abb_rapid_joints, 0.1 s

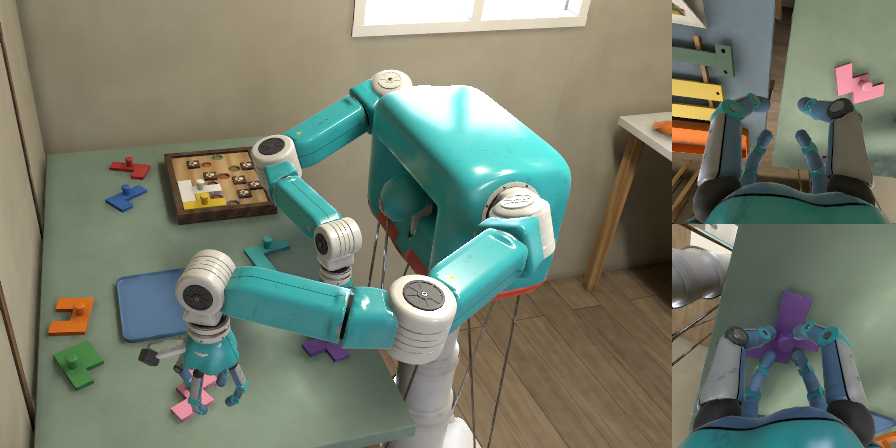R joints 78 3 -77 92 73 -89 121, 295 94 46, -1 1 -100, 95 -31 -1, 30, tips 0 -21 123, 22 0 124, 0 22 124, -23 0 124. L joints 79 52 -63 66 -93 96 -9, 577 321 177, 1 1 -100, 78 -62 0, 45, tips 0 29 123, 29 0 123, 0 -29 123, -29 0 123. Torso joints 476. Base. Camera 696 1074 993, -31 -77 -55, -94 33 6
T_ROB_R: MoveAbsJ [77.5,3.0,-76.7,92.1,73.5,-89.2,120.9], vmax, fine, tool0;
T_ROB_R: g_MoveTo 30.0;
T_ROB_R: Set_thumb [0.0,-21.1,123.3];
T_ROB_R: Set_index [22.2,0.0,123.6];
T_ROB_R: Set_middle [0.0,22.3,123.6];
T_ROB_R: Set_ring [-23.0,0.0,123.8];
T_ROB_L: MoveAbsJ [78.9,51.8,-62.8,66.4,-93.0,95.8,-8.6], vmax, fine, tool0;
T_ROB_L: g_MoveTo 44.5;
T_ROB_L: Set_thumb [0.0,28.9,122.9];
T_ROB_L: Set_index [28.7,0.0,123.2];
T_ROB_L: Set_middle [0.0,-29.0,122.8];
T_ROB_L: Set_ring [-28.8,0.0,123.0];
Set_torso [476.0];
Set_base [0.0,0.0,0.0];

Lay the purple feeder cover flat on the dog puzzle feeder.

T_ROB_R: MoveAbsJ [76.8,3.3,-77.3,91.4,72.8,-88.4,119.8], vmax, fine, tool0;
T_ROB_R: g_MoveTo 20.3;
T_ROB_R: Set_thumb [0.0,-14.9,121.3];
T_ROB_R: Set_index [13.9,0.0,120.5];
T_ROB_R: Set_middle [0.0,14.0,120.5];
T_ROB_R: Set_ring [-14.6,0.0,120.7];
T_ROB_L: MoveAbsJ [78.9,51.9,-62.8,66.5,-92.9,95.8,-8.5], vmax, fine, tool0;
T_ROB_L: g_MoveTo 44.4;
T_ROB_L: Set_thumb [0.0,28.1,123.0];
T_ROB_L: Set_index [28.1,0.0,123.1];
T_ROB_L: Set_middle [0.0,-29.4,122.9];
T_ROB_L: Set_ring [-28.5,0.0,122.9];
Set_base [-0.2,-0.1,0.0];
